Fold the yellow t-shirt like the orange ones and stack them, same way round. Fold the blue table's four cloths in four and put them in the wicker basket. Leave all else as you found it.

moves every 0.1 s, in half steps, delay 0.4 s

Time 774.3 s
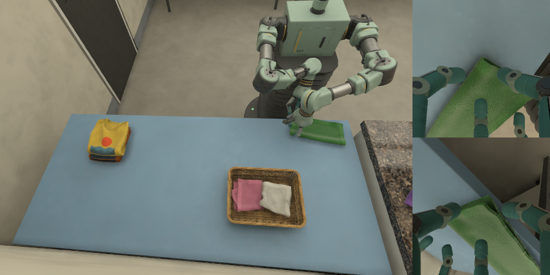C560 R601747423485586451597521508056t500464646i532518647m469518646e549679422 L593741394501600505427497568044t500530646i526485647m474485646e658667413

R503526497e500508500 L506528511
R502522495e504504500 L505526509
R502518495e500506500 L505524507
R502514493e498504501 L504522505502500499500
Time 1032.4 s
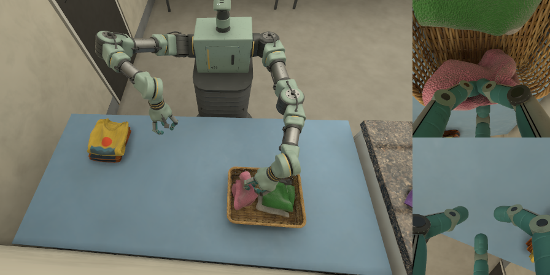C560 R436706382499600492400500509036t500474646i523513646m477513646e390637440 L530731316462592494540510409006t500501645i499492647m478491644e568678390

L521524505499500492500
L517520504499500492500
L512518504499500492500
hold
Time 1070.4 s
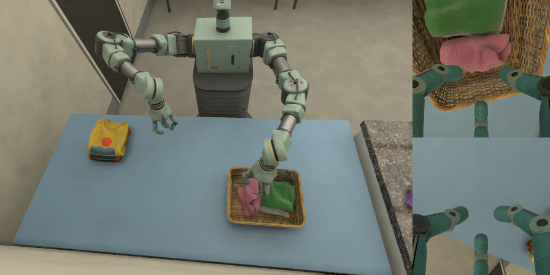C560 R436706382499600492400500509036t500474646i523513646m477513646e390637440 L531719318487598484530489405048t500531647i528484647m472484647e570666391

L491550510t500508502i507496503
L495548508m488493505
L498542505
L500536504
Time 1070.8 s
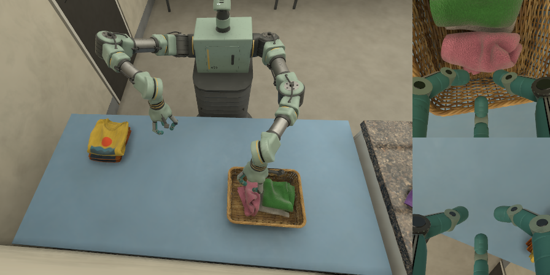C560 R436706382499600492400500509036t500474646i523513646m477513646e390637440 L527725320494599484539488409025t500521644i518490643m482490644e567668390

L500522504
hold
hold
hold
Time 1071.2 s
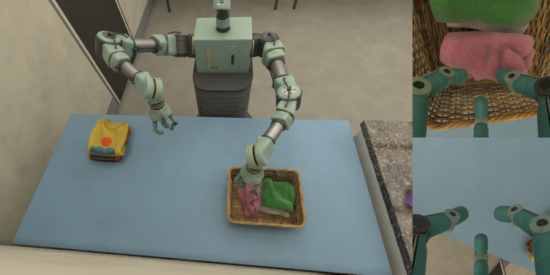C560 R436706382499600492400500509036t500474646i523513646m477513646e390637440 L525734321495599485542489410040t500528646i524486646m476486647e566673390

L503498503
hold
hold
hold
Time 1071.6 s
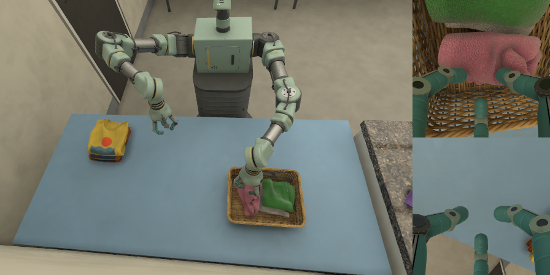C560 R436706383499600492400500509036t500474646i523513646m477513646e390637440 L525737321495599485542489410041t500529646i525486646m475486647e566675390

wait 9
L501504504
L501510504
L501518504
L501524502498500501500
L501528502
L503530501
L503526501
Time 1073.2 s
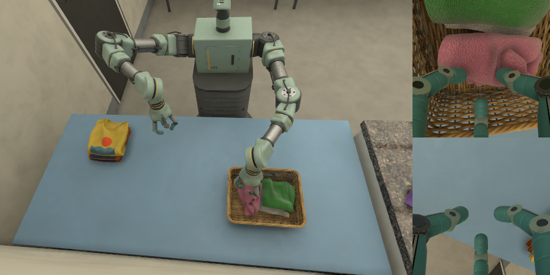C560 R436706382499600492400500509036t500474646i523513646m477513646e390637440 L525738321495599485542489410041t500529646i525486646m475486647e566675390

L503520501
L501512502
L501508504
hold
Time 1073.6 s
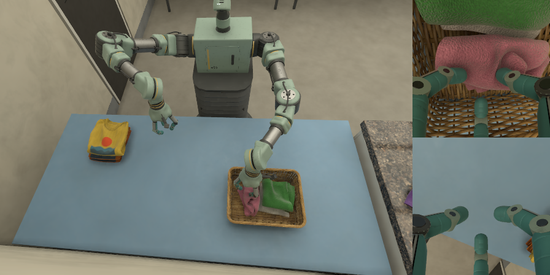C560 R436706382499600492400500509036t500474646i523513646m477513646e390637440 L525743321495599485542488410041t500529646i525486646m475486647e566678389

hold
hold
L501502504500500494500
L500502504499500485500i501500501
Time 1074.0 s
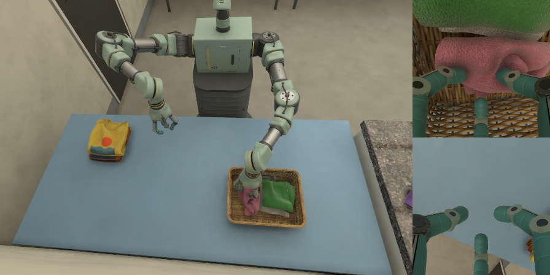C560 R436706383499600492400500509036t500474646i523513646m477513646e390637440 L525745320495599484542488410041t500529646i525486646m475486647e566680389

L498504505498500477500
L497506503498500471500
L497506503498498471500t500500501
L497506503498498473500
L500502504497498482500
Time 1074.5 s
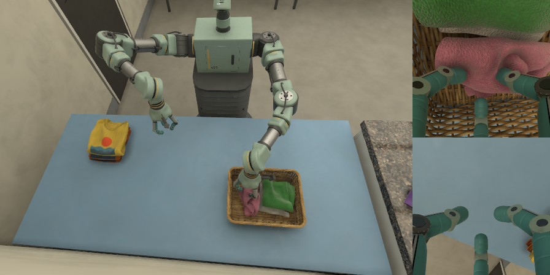C560 R436706383499600492400500509036t500474646i523513646m477513646e390637440 L525745320499599484542486410041t500529646i525486647m475486647e564680389

Li501499500
L503500503499500496500
hold
hold
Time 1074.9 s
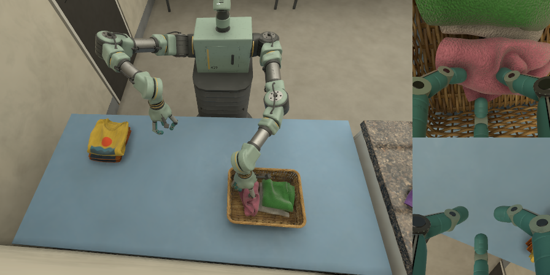C560 R436706383499600492400500509036t500474646i523513646m477513646e390637440 L524746320514598483540479411041t500529647i525486647m475486647e556679389

Lt500500499i502500501
Lt500493499i497502500m504503500
L506502504t500494499
Lt500495500i496502500m505503500
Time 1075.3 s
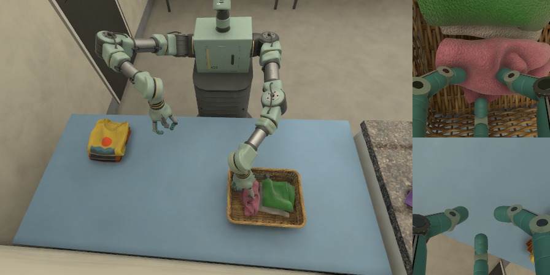C560 R436706383499600492400500509036t500474646i523513646m477513646e390637440 L524746320517597482539477411041t500529647i525485646m475486647e553679390

Lt500495500i496502500m505503500
Lt500495500i496503500m505502500
Lt500495500i496503500m505503500
Lt500494500i496503500m505503500
Lt500494500i495503500m505503500
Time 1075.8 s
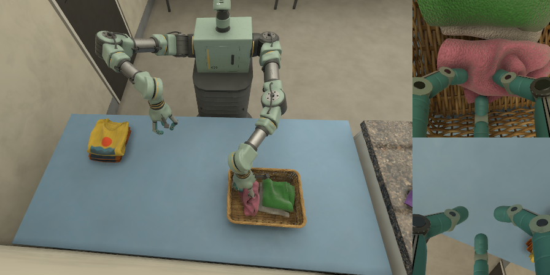C560 R436706383499600492400500509036t500474646i523513646m477513646e390637440 L525746320517597482539477411034t500524647i523487646m479488647e553679390

Lt500493499m505503499
Lt500497499i494504499m506503499
Li498502499m506504499
hold
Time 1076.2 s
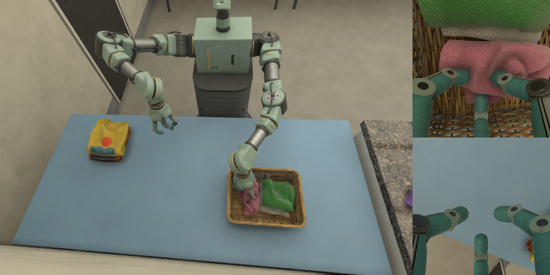C560 R436706383499600492400500509036t500474646i523513646m477513646e390637440 L525746320517597482539477411026t500521647i521488647m484491647e554679390

Lm506504499
Lm506504499
Lm507504499
Lm504503498
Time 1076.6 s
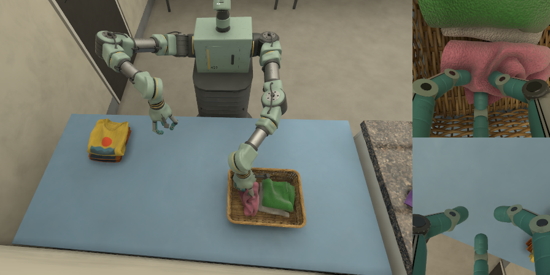C560 R436706383499600492400500509036t500474646i523513646m477513646e390637440 L525746321517597482540477411021t500519648i519488648m487492648e554679390

Lt500485493i483510491m518511488
Lt500473485i469518479m530518474
Lt500466477i462522468m537522462
Lt500469479i468518473m534521464
Li469517474m534521465
